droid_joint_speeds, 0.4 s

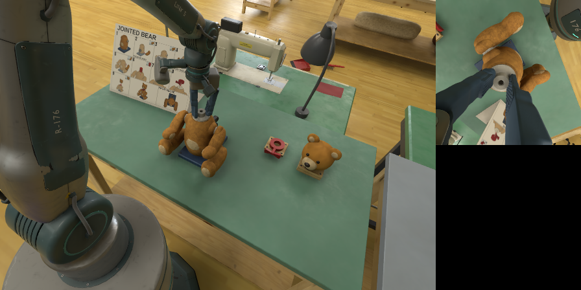R joints 20 14 116 1 51 -42, 455 -150 1062, -1 2 -100, -36 93 2, 26. Torso joints 214. Base. Camera -94 -281 1551, 65 6 -75, 17 -98 6

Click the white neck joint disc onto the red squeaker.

[0.00, 0.02, 0.00, 0.00, -0.02, 0.00, 0.58, 0.000, 0.000, 0.000, 0.000]
